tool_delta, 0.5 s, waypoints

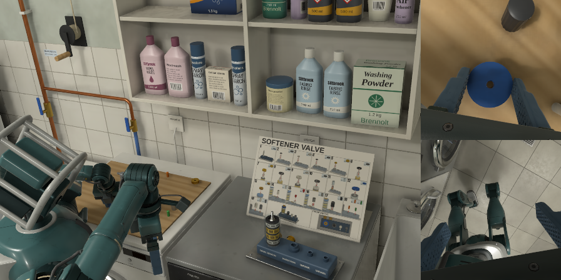R -196 747 910, 0 100 0, 20 0 -98, 110. L -458 1039 1574, 1 90 43, 100 0 -2, 54. Base. Camera 1092, -4 45 89, 100 9 0

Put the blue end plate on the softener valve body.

R501500500 L459680420481500540493 B500500500
